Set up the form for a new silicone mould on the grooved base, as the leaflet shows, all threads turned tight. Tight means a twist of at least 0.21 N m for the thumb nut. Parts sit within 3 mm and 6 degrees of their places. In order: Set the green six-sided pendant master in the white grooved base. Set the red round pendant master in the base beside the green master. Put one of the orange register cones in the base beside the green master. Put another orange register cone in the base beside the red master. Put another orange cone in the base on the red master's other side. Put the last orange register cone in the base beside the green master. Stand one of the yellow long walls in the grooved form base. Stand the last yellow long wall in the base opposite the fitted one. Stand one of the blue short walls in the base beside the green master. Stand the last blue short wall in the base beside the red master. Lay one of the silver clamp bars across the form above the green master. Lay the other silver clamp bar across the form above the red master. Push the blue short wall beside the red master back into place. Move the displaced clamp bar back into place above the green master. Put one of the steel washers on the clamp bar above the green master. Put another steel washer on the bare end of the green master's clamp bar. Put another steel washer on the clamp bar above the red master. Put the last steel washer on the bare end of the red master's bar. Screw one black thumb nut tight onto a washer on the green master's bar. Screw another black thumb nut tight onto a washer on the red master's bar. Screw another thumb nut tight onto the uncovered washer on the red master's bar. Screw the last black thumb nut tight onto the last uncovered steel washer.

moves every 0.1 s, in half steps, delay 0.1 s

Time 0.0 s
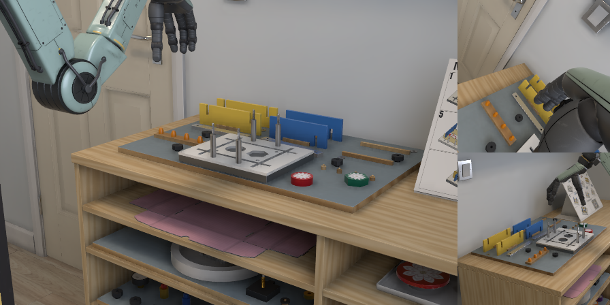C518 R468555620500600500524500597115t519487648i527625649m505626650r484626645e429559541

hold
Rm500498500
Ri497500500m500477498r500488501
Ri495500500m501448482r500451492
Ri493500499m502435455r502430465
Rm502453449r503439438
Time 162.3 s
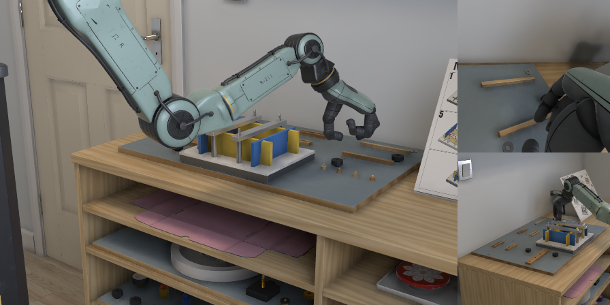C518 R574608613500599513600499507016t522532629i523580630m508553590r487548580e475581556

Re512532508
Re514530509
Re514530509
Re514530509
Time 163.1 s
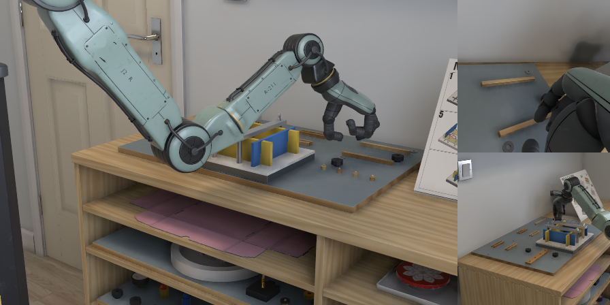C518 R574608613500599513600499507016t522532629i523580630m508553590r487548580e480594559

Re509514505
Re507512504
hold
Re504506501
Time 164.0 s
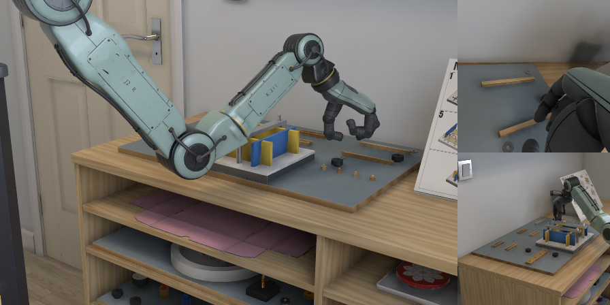C518 R574608613500599513600499507016t522532629i523580630m508553590r487548580e482597560

R527450513504512501500
R559458525511528499500
R583484535516542497500
R589506538516544497500
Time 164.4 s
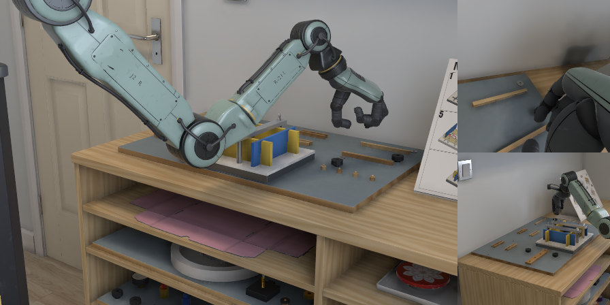C518 R584600617503598519600499491016t522532629i523580630m508553590r487548580e490588566

R583522537514542494500
R571528533513538492500
R561530528511532491500
R555530524509528492500
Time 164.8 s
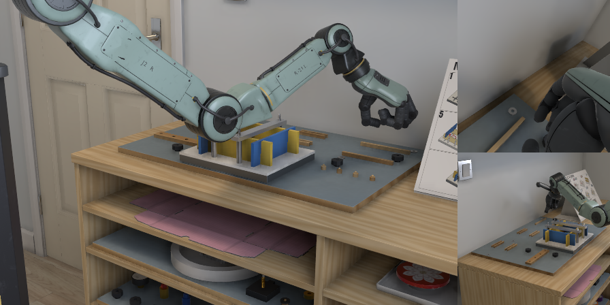C518 R602605625513596527592498462016t522532629i523580630m508553590r487548580e497578573

R551532524509526492500
R543534522508524494500
R531534516506518495500
R515522507
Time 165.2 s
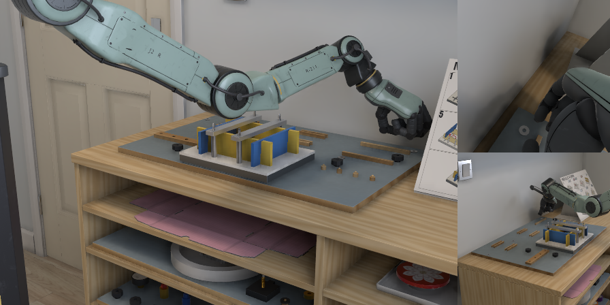C518 R613612630521593529584498445016t522532629i523580630m508553590r487548580e502566578

R502512501501502496500
R501504498
hold
R500502500
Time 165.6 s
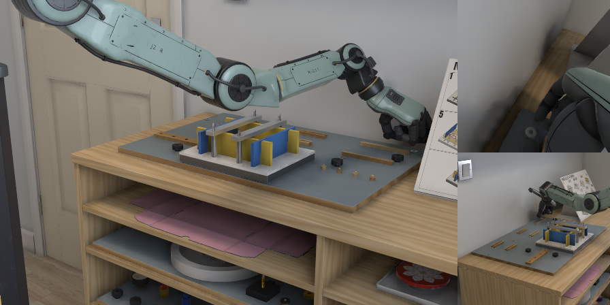C518 R614614630523593529582497443016t522532629i523580630m508553590r487548580e502567578

hold
hold
R516514497
R530526493500502500500
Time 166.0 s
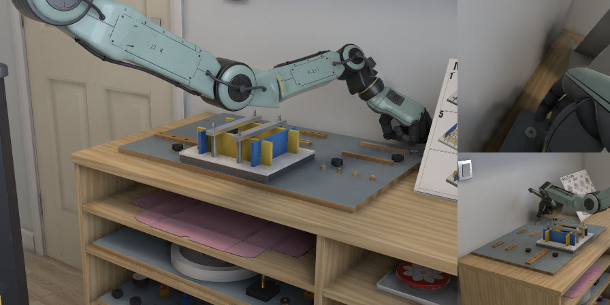C518 R614614630524593529582497443016t522532629i523580630m508553590r487548580e502567578

R523522495
R506516500
R497512501
R498508499
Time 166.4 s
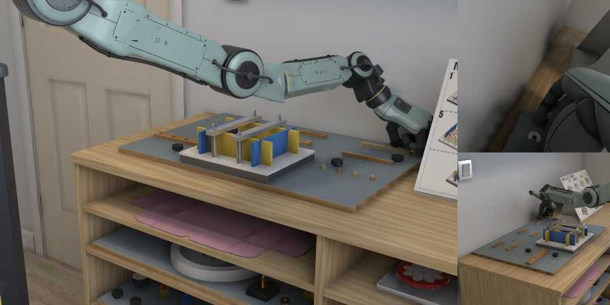C518 R618619629524593529582497443016t522532629i523580630m508553590r487548580e506560579

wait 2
R500502500
hold
Rt500502500i500498500
Rt500505500i501495500
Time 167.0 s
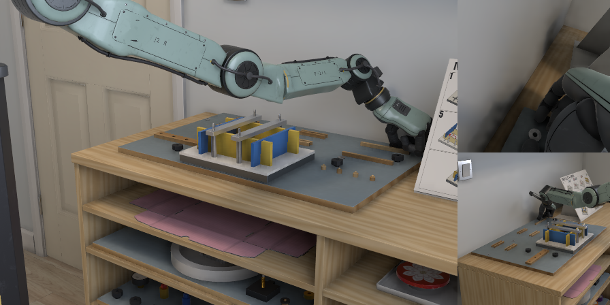C518 R618620629524593529582497443016t522532629i523580630m508553590r487548580e506560579

hold
Ri501495500
Ri500495500
Rt499502500i500495500
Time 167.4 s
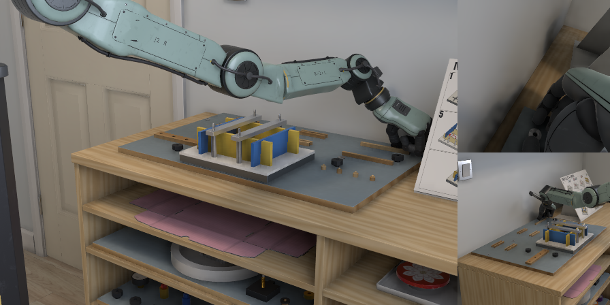C518 R618620629524593529582497443008t523536629i524574630m508553590r487548580e506560579

Rt499503500i500495500
Rt500503500i501495500
Rt500504500i501495500
Rt500504500i501495500
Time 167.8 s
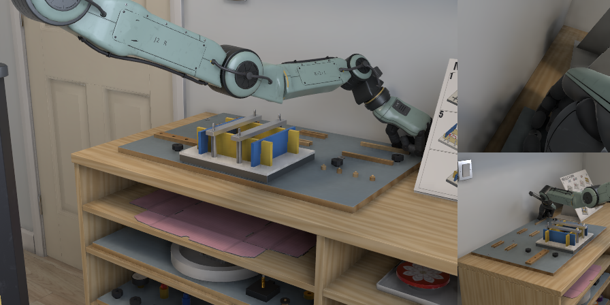C518 R618620629524593529582497443004t523538629i525569631m508553590r487548580e506560579

Rt499504500i500495500
Rt499505500i500496500
Rt499505500
Rt500505500
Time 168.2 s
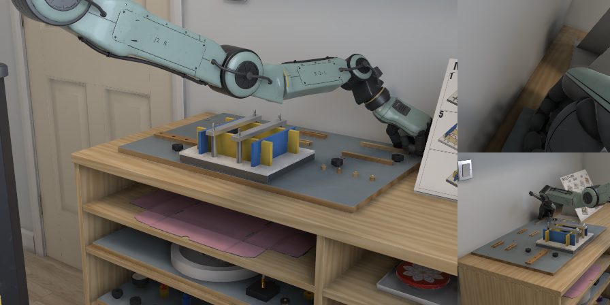C518 R618620629524593529582497443000t522543629i525563631m508553590r487548580e506560579

Rt500505500
R500494500500498500500t500505500
R498484499499496502500t500505500
R490476499497488501500t500502498i500497498m500500499r500500499
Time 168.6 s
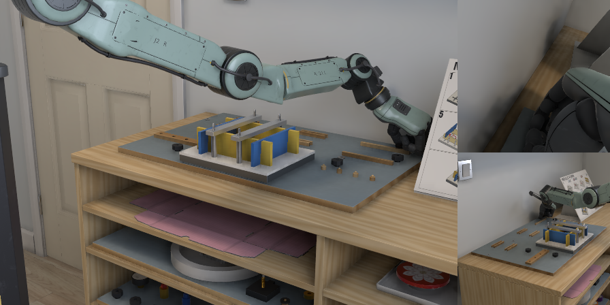C518 R618618629523593529583497444000t522548630i525563631m508553590r487548580e505561578

R480474498497478501500t501503497i501495497m500499496r500500496
R470476495497472503500t500502498i500497498
R463476490494468505500i500498499m500500496r500500496
R458478487494466505500t500502499m500500497r500501497
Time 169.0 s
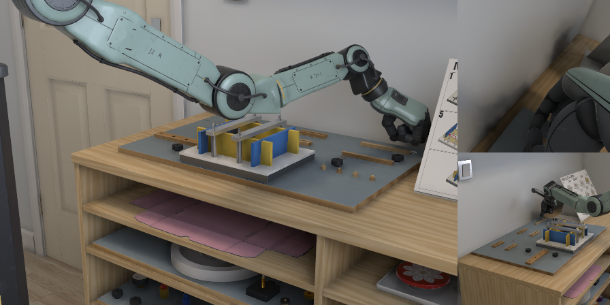C518 R611613628515594530592497462000t522547629i525562630m508552586r487548576e501573573

R452480485495466503500m500500497
R443480482493464502500m500500498
R432480476493460502500t500501499r500500499
R425482472492458504500
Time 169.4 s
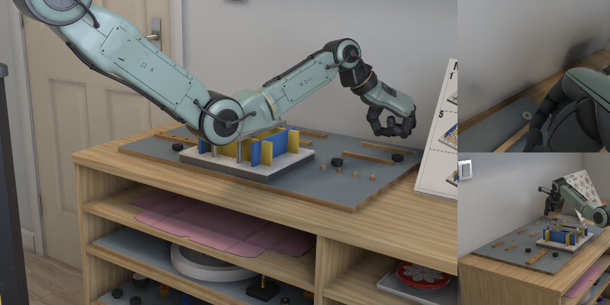C518 R598608624506596528599497489000t522547629i525562630m508552583r487549574e494585566

R414484467492456504500
R405484464491456501500
R402488459491458501500
R406492460493462502500
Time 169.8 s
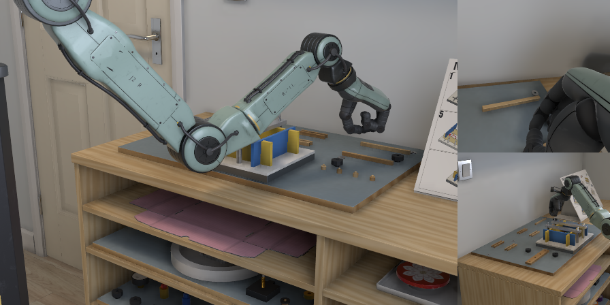C518 R580605617499597523598497518000t522547629i525562630m508552583r487549573e487593560

R424498468495470503500
R447504477495478503500
R471506487497488503500i501499499
R487506494
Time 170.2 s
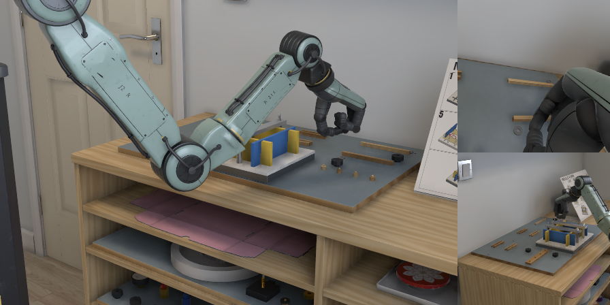C518 R564605610495598518593498538000t522547629i525562630m508552583r487549573e479601553

hold
hold
hold
R500502500
hold
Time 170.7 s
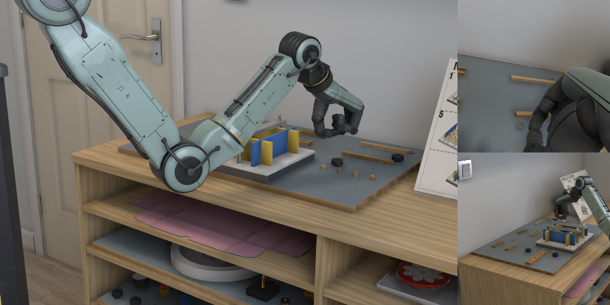C518 R563605610494598518593499538000t522547628i526562630m508552583r487549573e479601553

Re496496499
Re493490496
Re489484494
R500502500e487482494
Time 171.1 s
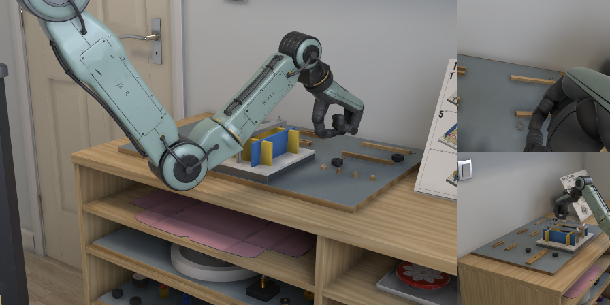C518 R563605610494598518593499538000t522547628i526562630m508552583r487549573e478599552

Re485480493
Rt501502499e485476493
Re484474491
Ri500498499e484472491
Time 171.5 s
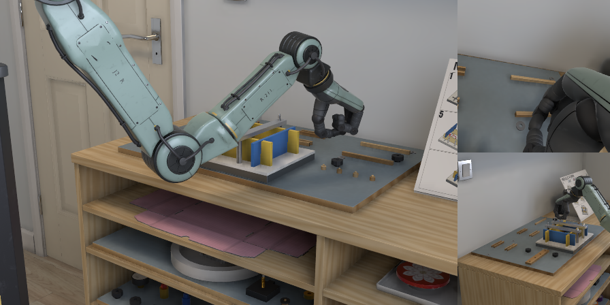C518 R563606610493598518593499538000t522547628i526562630m508552583r487549573e475594550

Rt500503499e484470491
Re484470491
Rt500502499e483470493
Re485468493
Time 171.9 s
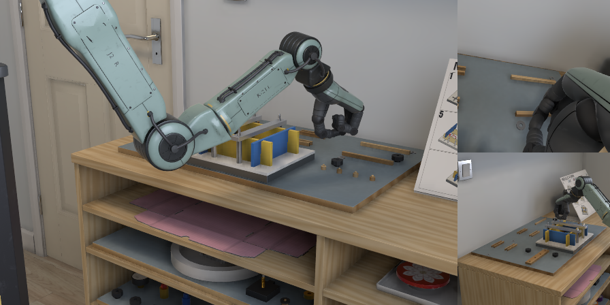C518 R563606610494598518593499538000t522547628i526562630m508552583r487549573e471587549

Re485468493
Re485468493
Re487468494
Re489468494
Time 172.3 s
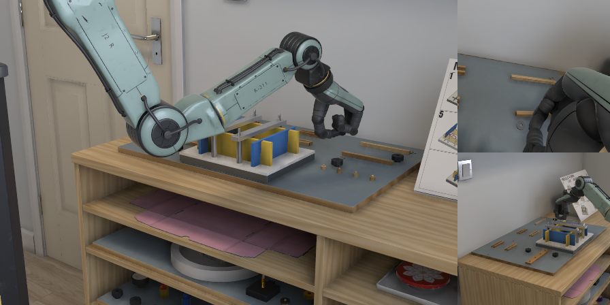C518 R563606610494598518593499538000t522547628i526562630m508552583r487549573e469579547

R500500500t500501499e489472494
Re491476495
Ri500499499e493482496
R500498500e494486498
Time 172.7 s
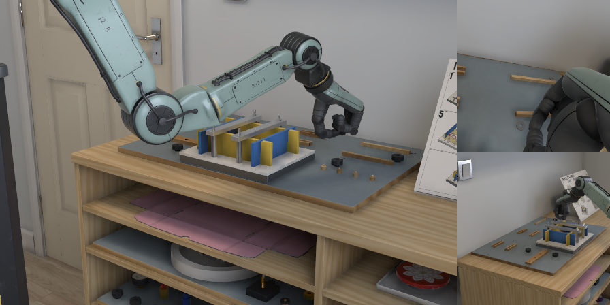C518 R563606610494598518593499538000t522547628i526562630m508552583r487549573e467574547

Ri500499500e496490499
hold
hold
hold
hold
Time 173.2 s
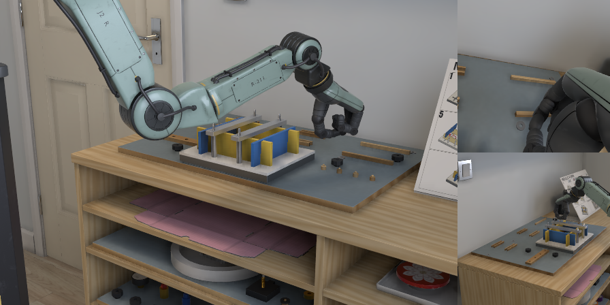C518 R563606610494598518593499538000t522547628i526563630m508552583r487549573e467573546

R477482493502496501500
R451468482504492499500
R427464473508490501500
R410464465510490503500
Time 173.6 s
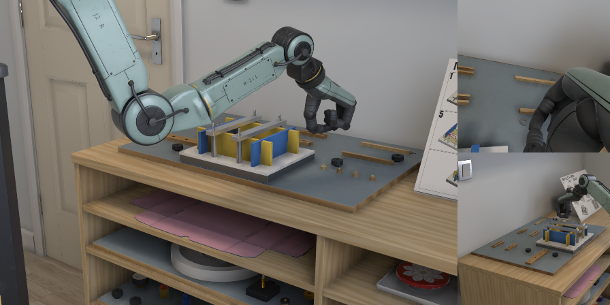C518 R554600607493597521591497542000t522547628i526563630m508552583r487549573e460576542

R403468463509488505500i500498499
R403472463508486507500t500502499
R401474462508486507500
R401476460508488507500
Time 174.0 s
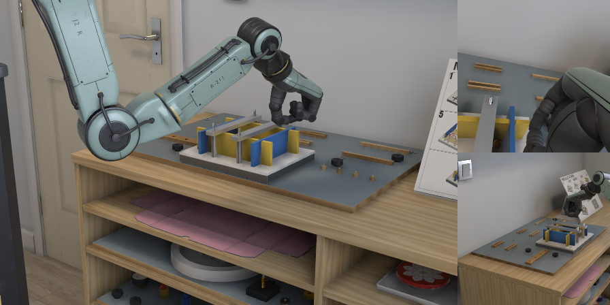C518 R532593599488596527587496550000t522547628i525562630m508552583r487549573e444580534

R403480461508488507500
R408486465508488507500
R427498473506490506500
R451508482505492506500
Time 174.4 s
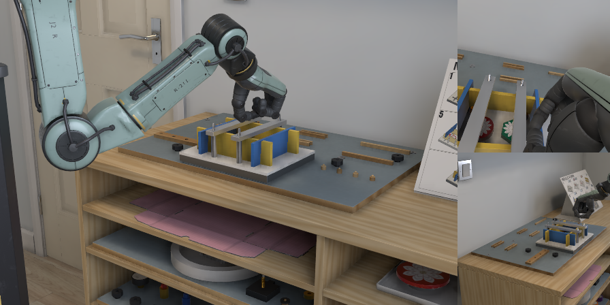C518 R512590592483593532583496556000t522547628i525562630m508552583r487549573e429581527

R475510492
R492510498
hold
hold
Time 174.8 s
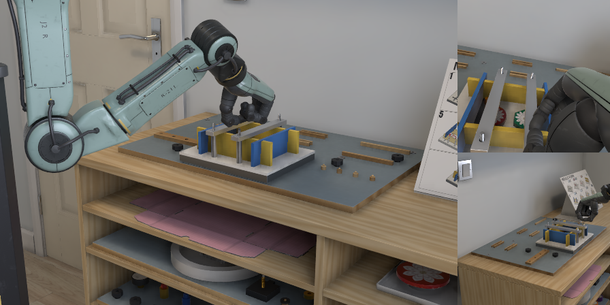C518 R509592591481593532582497558000t522547628i525562630m508552583r487549573e425581526

hold
R523476507498502499500t501500502i500501502r500500501
R549454518496506501500t500488511i498511508m500500503r500500503
R577464529493510502500t498472518i495532517m500500506r500499506
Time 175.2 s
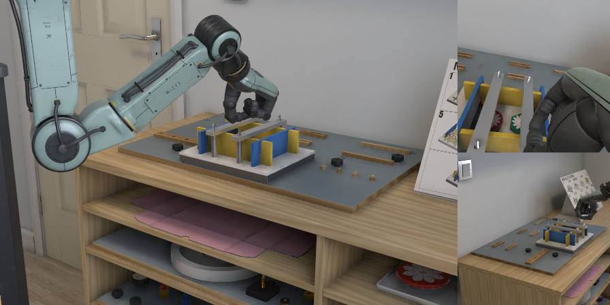C518 R514587592482593531583497556000t522544632i525565633m508552583r487549574e433581529

R599484538491512501500t498468515i495536515m500500506r500499506
R609498541489514501500t498477508
R609508541490514499500
R609514539490514499500
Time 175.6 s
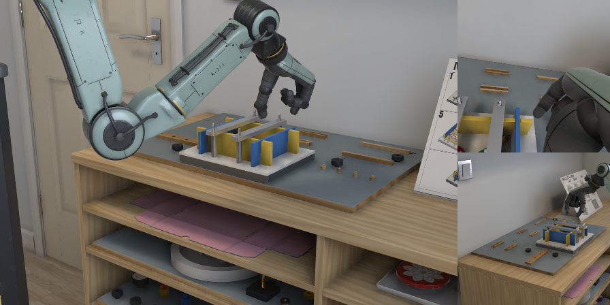C518 R537586601483595526588503548044t520513647i520600648m508552589r487548580e455578539

R609518539490514499500t500498500
R609522539492516499500t499499500
R606526538492516499500t500499500
R602528536492514499500
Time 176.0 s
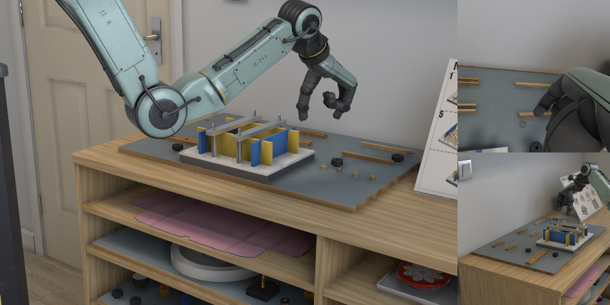C518 R559590608483596521592507539046t519512647i520601648m508552589r487548580e469572546

R594526536492512499500
R587526532492512498500
R579524527492512498500
R572524525494510498500
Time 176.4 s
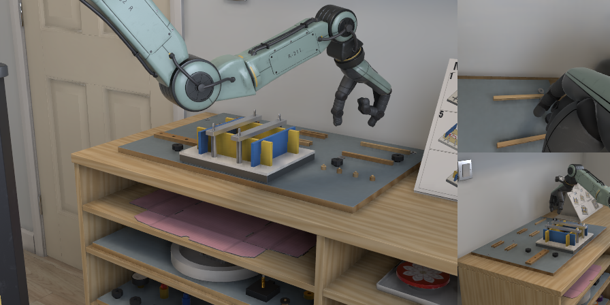C518 R581597616483597516595511529046t520512647i520601648m508552589r487548580e488558556

R562522522496508499500
R553522519496508499500
R549520518496508499500
R547518517496506499500
